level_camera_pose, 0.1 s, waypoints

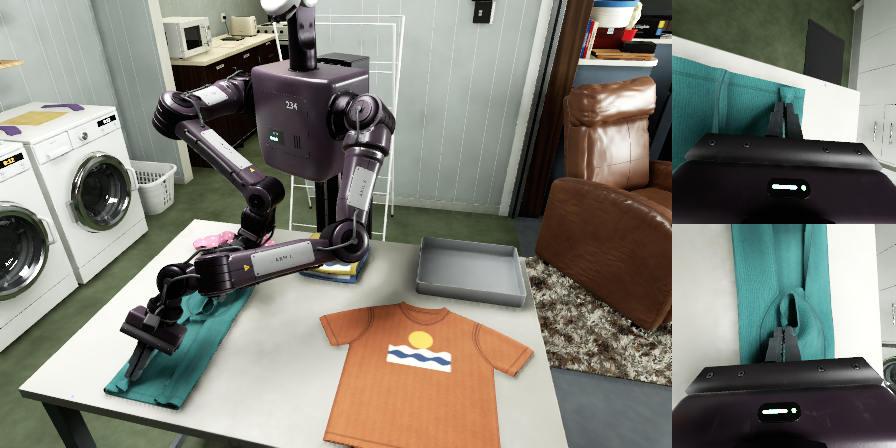R -292 683 823, -47 79 -40, -88 -43 19, 3. L -413 688 596, -46 79 -41, -89 -42 19, 3. Base. Camera 1513, -1 51 86, 100 1 0
R427671456453579460412457519003 L397672399454579459411458519003 B500500500

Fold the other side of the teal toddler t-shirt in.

R427670456454579460411458519026 L397671399453578459412458519026 B501500500
